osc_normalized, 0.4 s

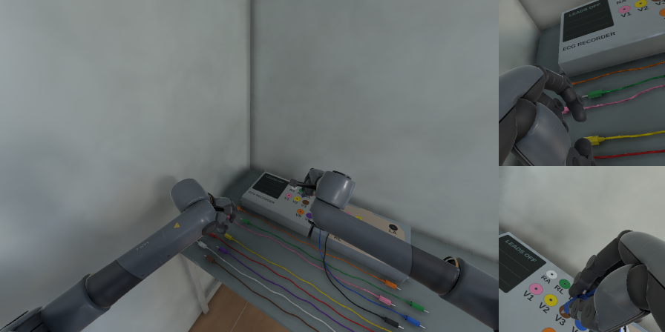R 641 -173 180, 27 15 -95, 93 -32 21, 1, tips 17 39 123, 24 57 125, 6 56 124, -14 43 56. L 544 83 115, -16 -17 -97, -97 20 13, 8, tips 18 -29 108, 25 -64 109, 6 -44 75, -13 -40 67. Base. Camera 137 2 668, 80 2 -61, 3 -100 0

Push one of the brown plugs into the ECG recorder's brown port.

[0.226, -0.296, -0.209, -0.276, 0.172, -0.028, 1.00, -0.003, -0.013, 0.009, 0.000, 0.000, 0.000, 0.000, 0.006, 0.001, 0.000, 0.000, 0.000, -0.225, 0.387, -0.226, 0.235, -0.236, 0.058, 0.82, 0.000, 0.000, 0.000, 0.000, 0.000, 0.000, 0.000, 0.000, 0.000, 0.000, 0.000, 0.000, 0.000, 0.000, 0.000]
